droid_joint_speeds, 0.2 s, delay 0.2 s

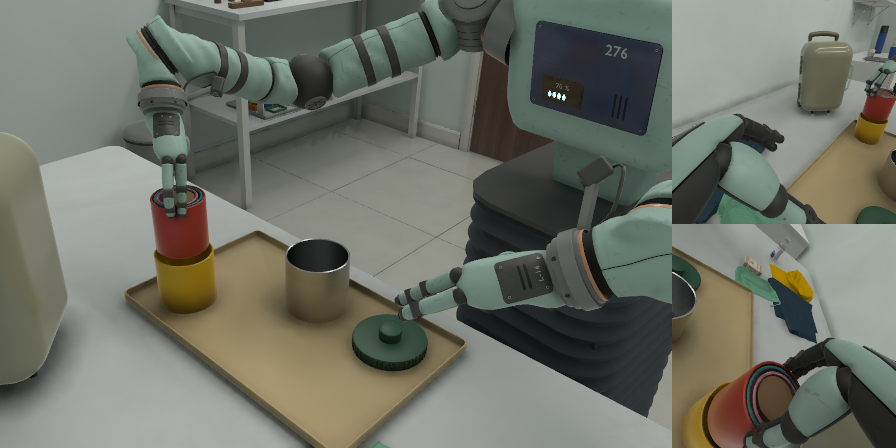R joints 58 44 -8 67 107 -109 -13, 620 -299 176, 0 -1 -100, 50 86 -1, 68, tips 14 0 105, 17 81 107, 3 80 105. L joints 47 27 2 94 101 -105 57, 564 135 227, -24 -67 -71, -94 34 0, 81, tips 13 10 103, 18 -89 104, 3 -90 105. Torso joints 209. Base. Camera 974 423 573, -58 -65 -49, -75 66 3

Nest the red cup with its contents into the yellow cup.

[-0.16, -0.12, 0.02, -0.09, -0.21, 0.23, -0.28, 0.34, 0.000, 0.000, 0.000, 0.000, 0.000, 0.000, 0.000, 0.000, 0.000, 0.00, 0.00, 0.00, 0.00, 0.00, 0.00, 0.00, 0.00, 0.000, 0.000, 0.000, 0.000, 0.000, 0.000, 0.000, 0.000, 0.000, 0.000, 0.000, 0.000, 0.00]
